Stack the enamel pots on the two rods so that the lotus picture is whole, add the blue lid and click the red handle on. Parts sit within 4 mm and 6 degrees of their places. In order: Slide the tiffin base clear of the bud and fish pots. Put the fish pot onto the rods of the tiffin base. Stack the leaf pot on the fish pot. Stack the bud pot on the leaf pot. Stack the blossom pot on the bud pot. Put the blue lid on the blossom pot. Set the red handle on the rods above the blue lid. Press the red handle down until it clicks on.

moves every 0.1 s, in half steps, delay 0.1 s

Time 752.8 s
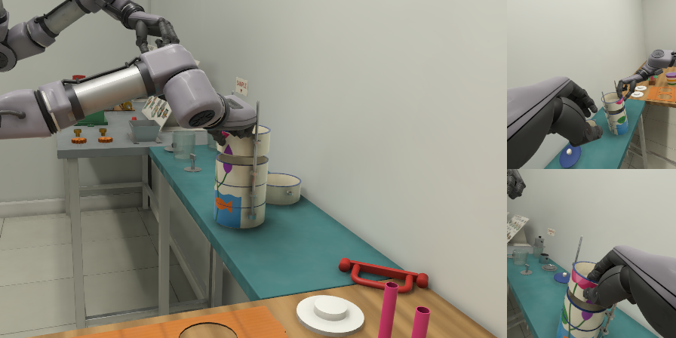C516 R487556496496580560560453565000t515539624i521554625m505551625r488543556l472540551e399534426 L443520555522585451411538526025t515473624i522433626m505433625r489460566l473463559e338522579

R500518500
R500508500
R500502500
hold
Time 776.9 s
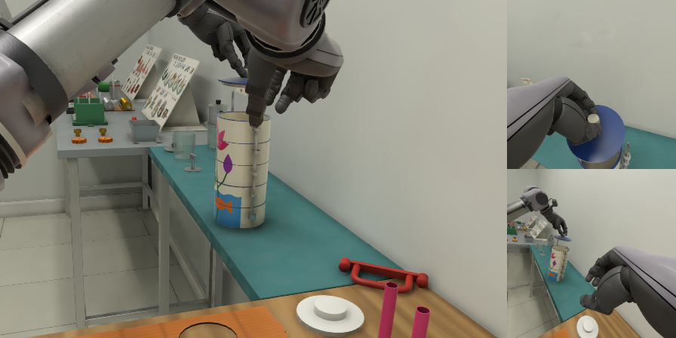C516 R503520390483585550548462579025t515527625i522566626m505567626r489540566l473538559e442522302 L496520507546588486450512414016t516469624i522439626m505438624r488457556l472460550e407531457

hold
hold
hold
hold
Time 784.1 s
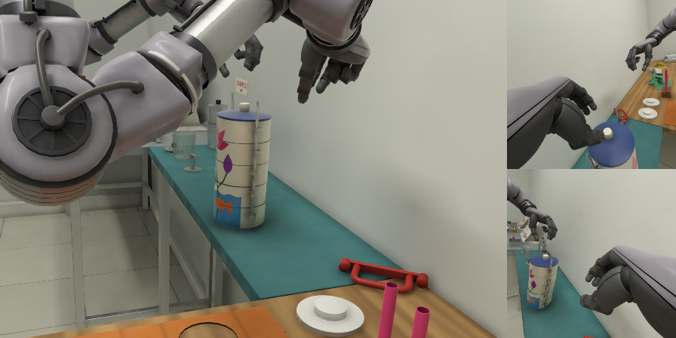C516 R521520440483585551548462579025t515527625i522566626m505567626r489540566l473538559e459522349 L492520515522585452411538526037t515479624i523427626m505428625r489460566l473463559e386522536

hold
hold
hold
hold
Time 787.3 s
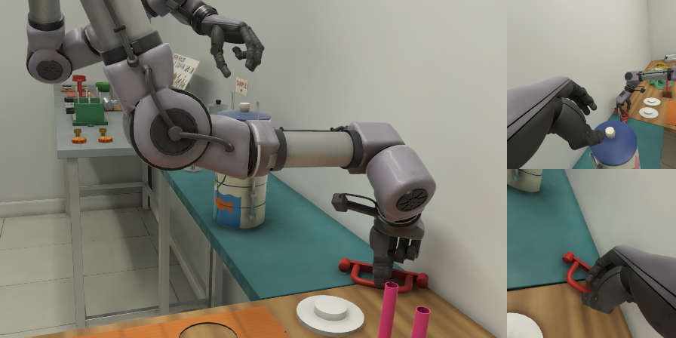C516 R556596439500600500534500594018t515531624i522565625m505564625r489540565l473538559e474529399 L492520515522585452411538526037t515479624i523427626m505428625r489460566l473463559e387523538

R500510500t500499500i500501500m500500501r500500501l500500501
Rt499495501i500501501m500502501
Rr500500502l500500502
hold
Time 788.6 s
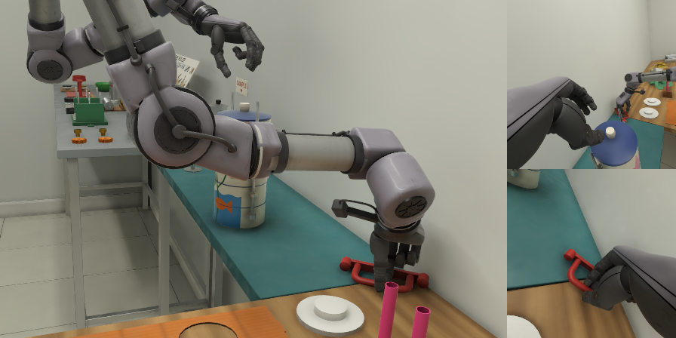C516 R557597440500600501535499594009t515533625i521556627m505557625r489540566l473538560e475528400 L492520515522585452411538526037t515479624i523427626m505428625r489460566l473463559e387523538

Rt502514496i500494497m500494498r500500497
Rl500500497
Ri499492497r500500497
R498500496t501512496m500494497r500500497l500500498
R498492496l500500498
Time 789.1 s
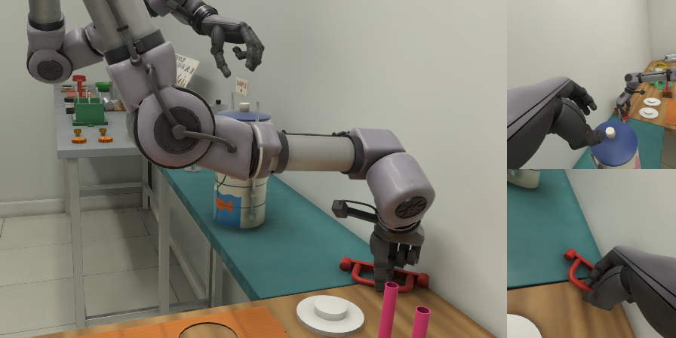C516 R557598439500600500534499594007t515535624i521557626m505557625r489540562l473538556e475529400 L492520515522585452411538526037t515479624i523427626m505428625r489460566l473463559e387523538

R498478496497504505500r500500497l500500498
R498466499495510513500
R497462498491516518500r500501497l500501498
R495462497490522524500
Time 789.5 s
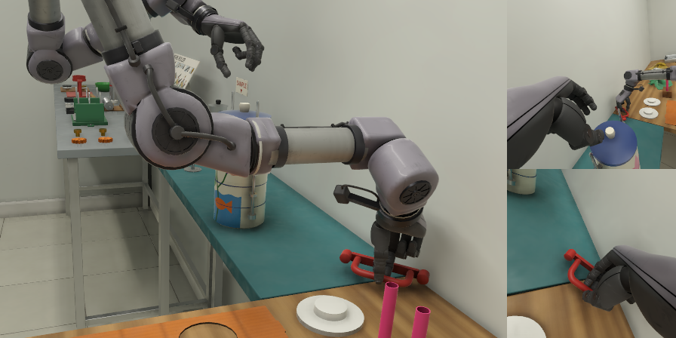C516 R556593439494600498539504592006t515535624i521557626m505556625r489540559l473538555e474529400 L492520515522585452411538526037t515479624i523427626m505428625r489460566l473463559e387523538

R491464495488524528500
R491466495488524528500r500501499l500501498
R489468496488522528500
R486468496487524530500
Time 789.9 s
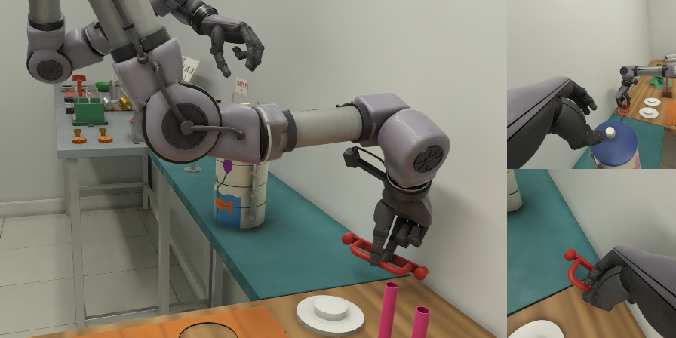C516 R553585437474596492552521583006t515535624i521557626m505556625r488542557l472539552e477527403 L492520515522585452411538526037t515479624i523427626m505428625r489460566l473463559e387523538

R487466502488524528500r500501499l500501499
R486470503488524528500
R483472506489524531500
R479476511489524531500
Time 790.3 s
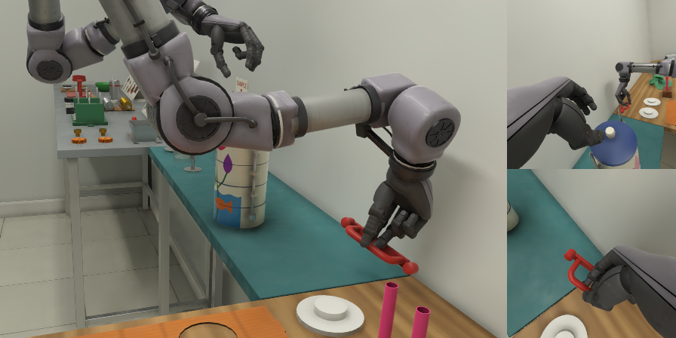C516 R549578437453588491560540570006t515535624i521557626m505556625r488543556l472540551e480525406 L492520515522585452411538526037t515479624i523427626m505428625r489460566l473463559e387523538

R478482517488522528500
R476490521488522528500
R474498520488524528500
R474502520488524528500
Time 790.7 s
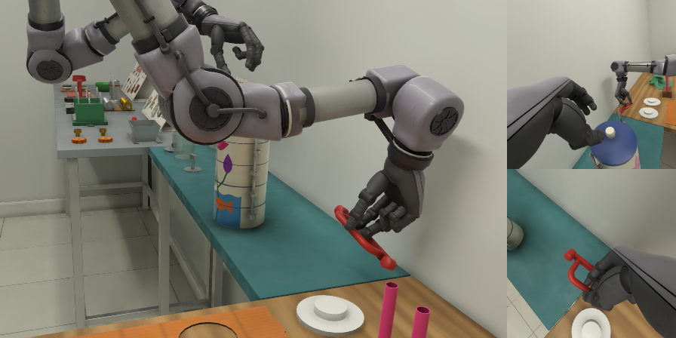C516 R543574441434575494560558555006t515535624i521557626m505556625r488543556l472540551e483523410 L492520515522585452411538526037t515479624i523427626m505428625r489460566l473463559e387523538

R472508520488524528500
R470510519487524530500
R470514515487524530500
R470516515488524528500
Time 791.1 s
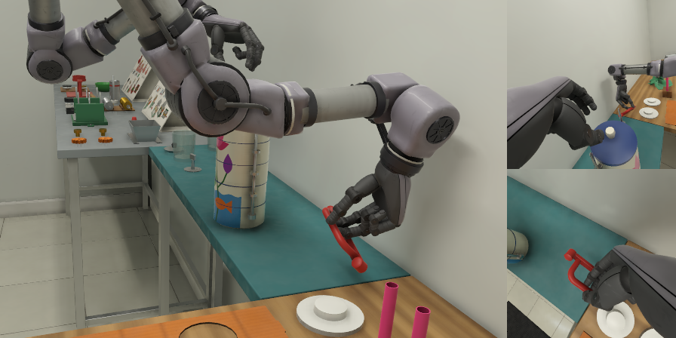C516 R537575445419559500554575539006t515535624i521557626m505556625r488543556l472540551e485521414 L492520515522585452411538526037t515479624i523427626m505428625r489460566l473463559e387523538

R470516515488524528500
R468516514490524529500
R469518509491524527500
R468520507489522526500
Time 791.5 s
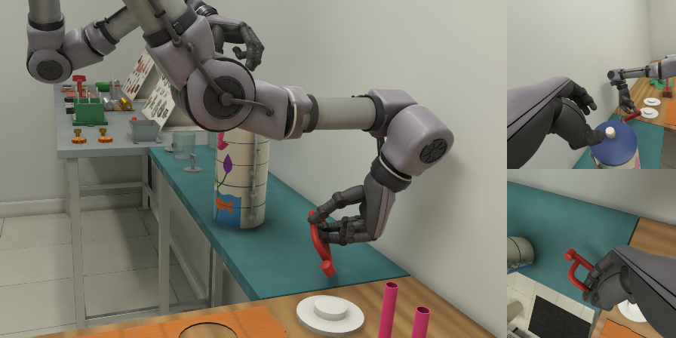C516 R530578449410541512543587523006t515535624i521557626m505556625r488543556l472540551e486520416 L492520515522585452411538526037t515479624i523427626m505428625r489460566l473463559e387523538

R466520506488524528500
R467520508488524528500
R467522504488524528500
R467522504488522528500
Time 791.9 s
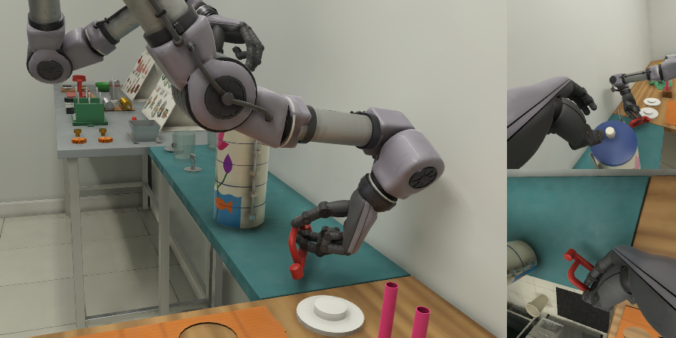C516 R521582451406522527524597507006t515535624i521557626m505556625r488543556l472540551e487520415 L492520515522585452411538526037t515479624i523427626m505428625r489460566l473463559e387523538

R469522500489522526500
R476522502489520522500
R484524500492514516500
R493522500498508508500
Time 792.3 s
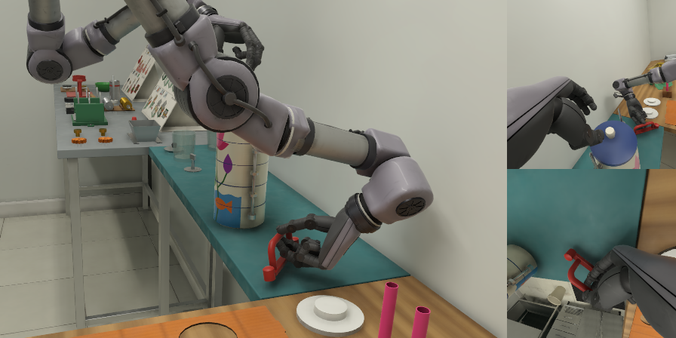C516 R516586451408509538509600498006t515535624i521557626m505556625r488543556l472540551e488520414 L492520515522585452411538526037t515479624i523427626m505428625r489460566l473463559e387523538

R498516499499502502500
R498512499
hold
Rt502513496i500495498
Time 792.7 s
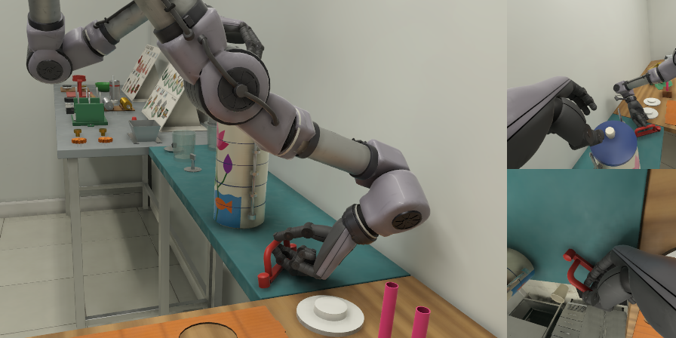C516 R516589451408507540507600497006t514534624i521556626m505556625r488543556l472540551e491517415 L492520515522585452411538526037t515479624i523427626m505428625r489460566l473463559e387523538

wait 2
Rt501507498i500497499m500497499
Rt499500500i500499500m500499500
Rt500499500i500501500m500501500
hold
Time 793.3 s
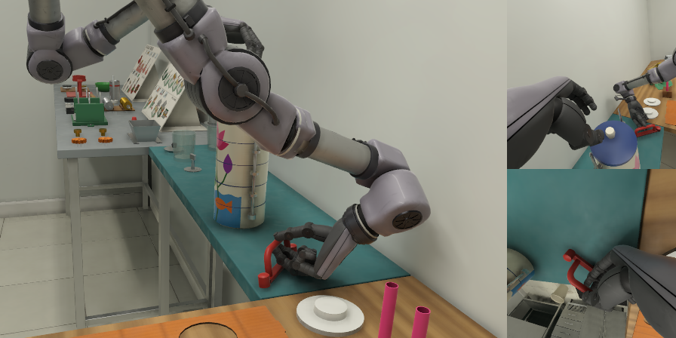C516 R516589451409507540507600497008t514533624i521556626m505556625r488543556l472540551e491517415 L492520515522585452411538526037t515479624i523427626m505428625r489460566l473463559e387523538

Rt500500499i500502500m500502500
Rt500499500m500502500
Rt500497500i500504500m500504500
Rt500496500
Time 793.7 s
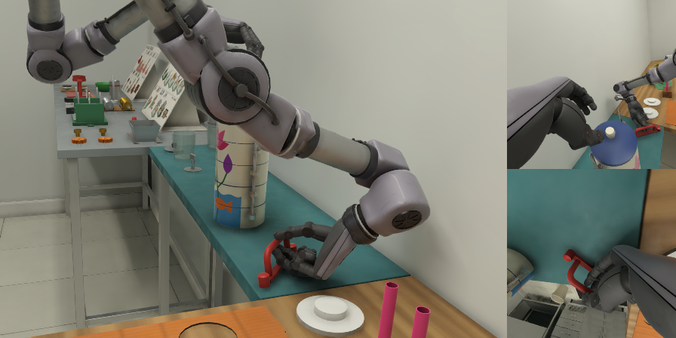C516 R516589451409508540507600497011t514531624i521558626m505558625r488543556l472540551e491517415 L492520515522585452411538526037t515479624i523427626m505428625r489460566l473463559e387523538

Rt500498500i500503500m500503500
Rt501500500i500503500m500503500r500499503l500499502
R502500501499500497500t501500500i500505500m500505500r500498505l500499504
R504496498497500493500t501496500i501507500m500510501r500499505l501498505
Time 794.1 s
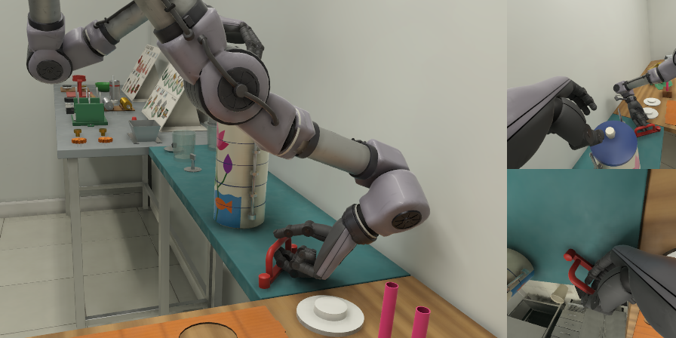C516 R516589451409508540507600497017t514528624i522561626m505560625r488542556l472540551e491517415 L492520515522585452411538526037t515479624i523427626m505428625r489460566l473463559e387523538

R508492495494500487500t500496500m500512501r500499506l500498505
R511488493490500478500t500497500m500511501r500499505l500499504
R516484493488500469500m500507500r500499504l500500503
R516480493486500468500m500499500l500500502
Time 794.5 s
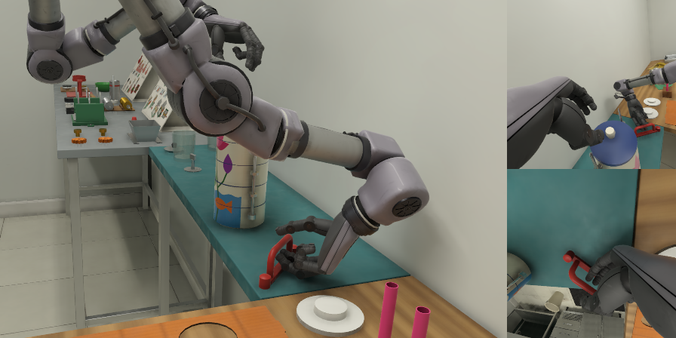C516 R517588451410519539517598492029t515525624i522568625m505571625r489541564l473538557e484522414 L492520515522585452411538526037t515479624i523427626m505428625r489460566l473463559e387523538

R522474487486500468500m500496500r500500501
R529464478486500468500
R539456465487500471500
R547448456487500471500m500499500
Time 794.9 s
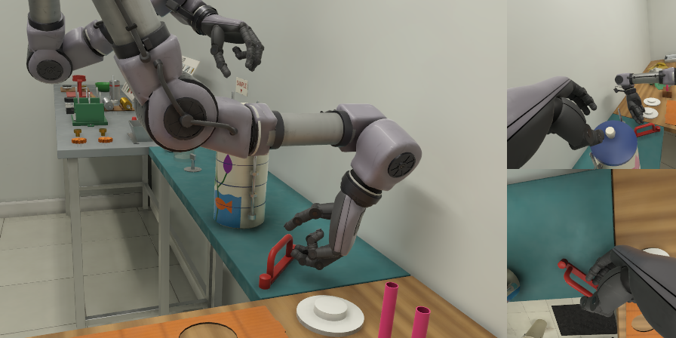C516 R523583447418544536540590483029t515525624i522568626m505569625r489540566l473538559e474526413 L492520515522585452411538526037t515479624i523427626m505428625r489460566l473463559e387522538

R556442445485500467500
R558440442486500466500
R558442439485500467500
R555442440485500467500
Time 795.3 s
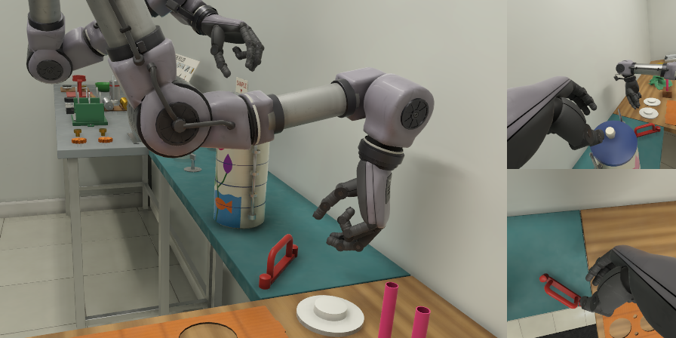C516 R536571435433568530562573473029t515525624i522568626m505569625r489540566l473538559e474528409 L492520515522585452411538526037t515479624i523427626m505428625r489460566l473463559e387522538

R553438439485500467500
R549436438484500465500
R541434436484500465500
R529430436485500467500
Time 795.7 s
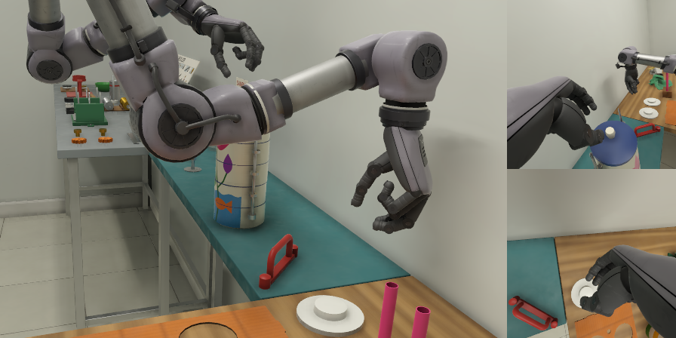C516 R547560423450584522576555466028t515525624i522568626m505569625r489540566l473538559e475528405 L492520515522585452411538526037t515479624i523427626m505428625r489460566l473463559e387522538

R521426438485500467500
R517428440486500468500
R513442452488500474500
R509458466491500480500
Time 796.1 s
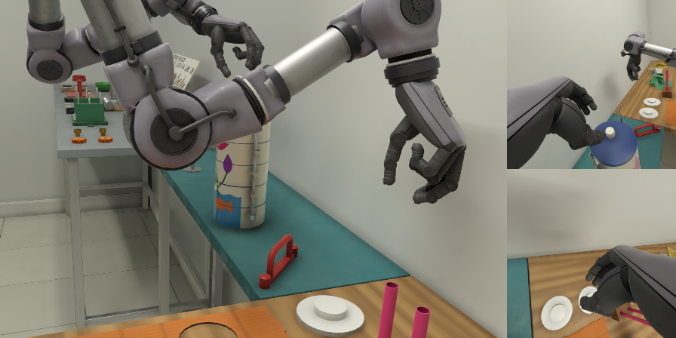C516 R553545409472595513587531461029t515525624i522568626m505569625r489540566l473538559e474529398 L492520515522585452411538526037t515479624i523427626m505428625r489460566l473463559e387522538

R506478483495500490500
R502492492
hold
hold
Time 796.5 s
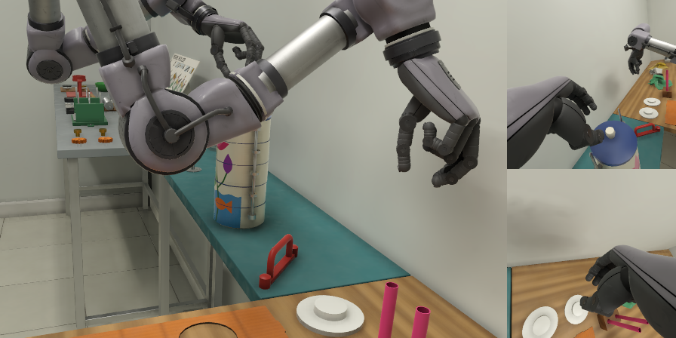C516 R555539404481598508589520460029t515525624i522568626m505569625r489540566l473538559e474529396 L492520515522585452411538526037t515479624i523427626m505428625r489460566l473463559e387523538

hold
R499494502503496499500
R499486502505490496500
R498474503509480493500
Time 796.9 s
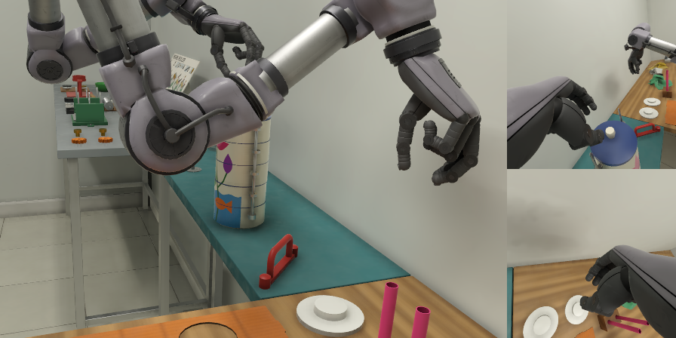C516 R555538404482598509591520463029t515525624i522568626m505569625r489540566l473538559e474529394 L492520515522585452411538526037t515479624i523427626m505428625r489460566l473463559e387523538

R493464508512472491500
R490460513513470489500
R487460518515468490500
R485464526516466489500
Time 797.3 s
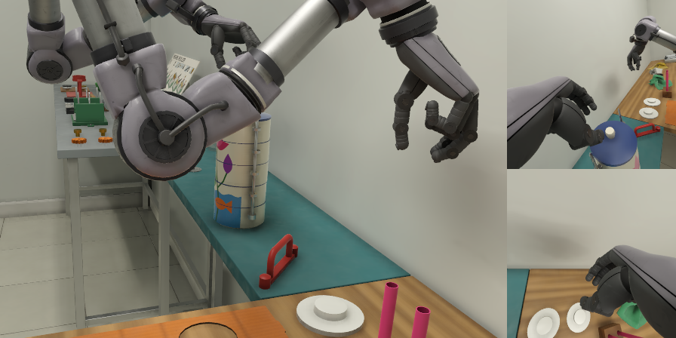C516 R553531407486598514597516482029t515525624i522568626m505569625r489540566l473538559e474529388 L492520515522585452411538526037t515479624i523427626m505428625r489460566l473463559e387522538

R481468528516466489500
R480474530515468490500
R479480532515468490500
R477484535516466489500
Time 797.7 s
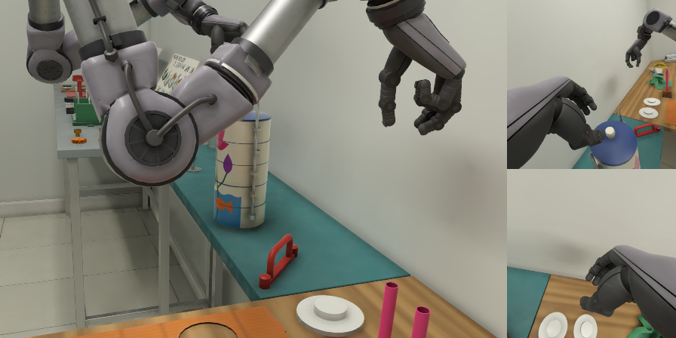C516 R549524414490597522599508512029t515525624i522568626m505569625r489540566l473538559e472529377 L492520515522585452411538526037t515479624i523427626m505428625r489460566l473463559e387522538

R474488536516466489500
R473492537516466489500
R471494536516468489500
R470496535518466490500
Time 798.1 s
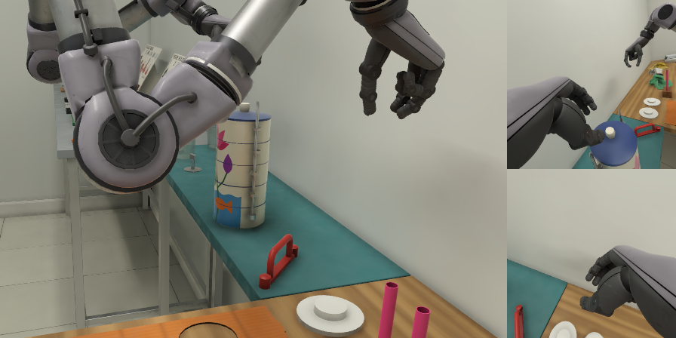C516 R544522421491595529594499533029t515525624i522568626m505569625r489540566l473538559e469528371 L492520515522585452411538526037t515479624i523427626m505428625r489460566l473463559e387522538

R471498534518466490500
R469500533516466489500
R467502532516468489500
R465500531516468489500
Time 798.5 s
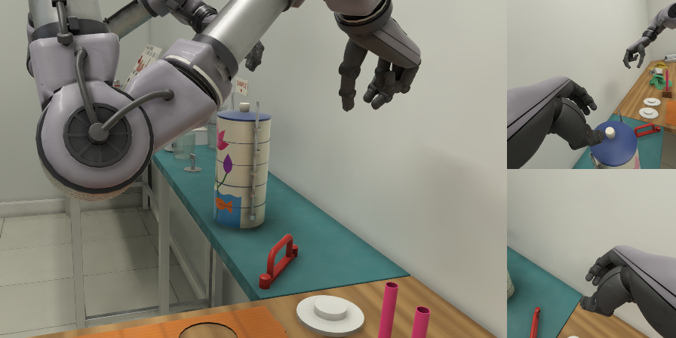C516 R536521429490592539581485557029t515525624i522568626m505569625r489540566l473538559e463526360 L492520515522585452411538526037t515479624i523427626m505428625r489460566l473463559e387523538

R464498530516466489500
R465498528515466490500
R465498528515466490500
R466498526515468490500
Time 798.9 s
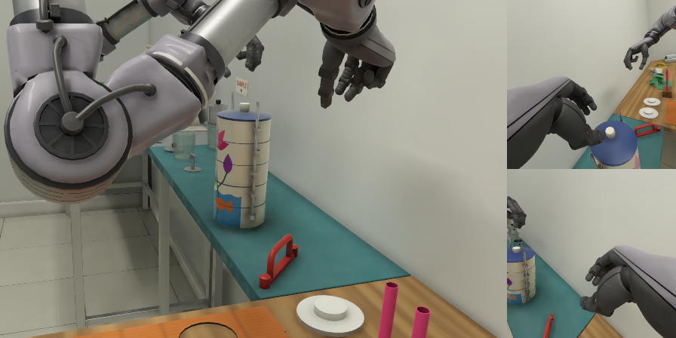C516 R529521435487588545565474571029t515525624i522568626m505569625r489540566l473538559e461524355 L492520515522585452411538526037t515479624i523427626m505428625r489460566l473463559e387523538

R468498523515472490500
R473498519511478493500
R481498512507486497500
hold
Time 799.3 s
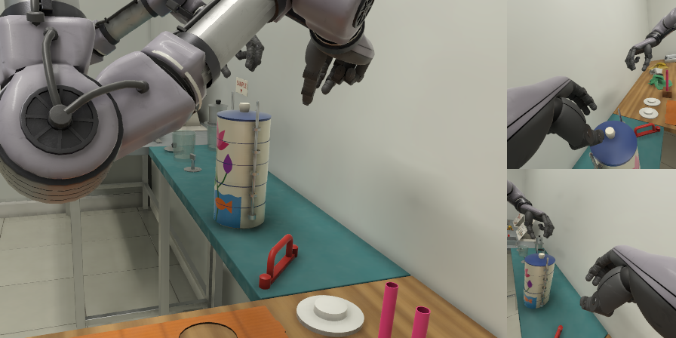C516 R522520439484585550549463579029t515525624i522568626m505569625r489540566l473538559e460523352 L492520515522585452411538526037t515479624i523427626m505428625r489460566l473463559e387523538

R499500502
hold
hold
hold
B498504500
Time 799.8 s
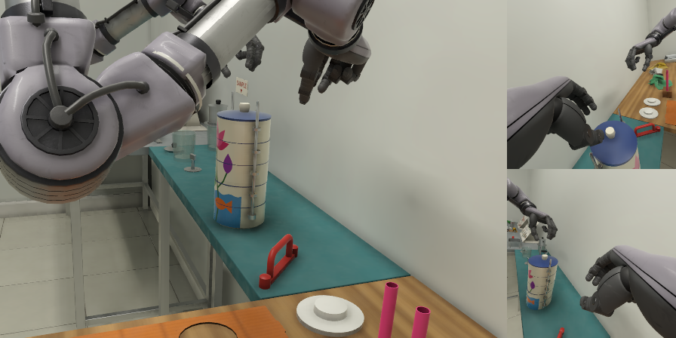C516 R522520440483585550548463579029t515525624i522568626m505569625r489540566l473538559e460523352 L492520515522585452411538526037t515479624i523427626m505428625r489460566l473463559e387523538

B496512500
B493522500
B491532500
B488541500
